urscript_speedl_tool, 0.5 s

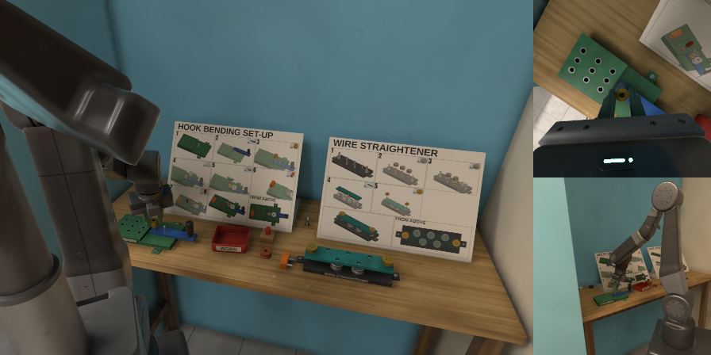R -319 601 793, -14 95 28, 90 0 44, 22. Base. Camera 659, 1 50 87, 100 -1 0

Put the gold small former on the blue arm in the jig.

speedl(in_tool([-0.007, 0.001, 0.024, 0.00, 0.00, 0.00]), a=5)
rq_move(255)
set_base([0.000, 0.000, 0.000])
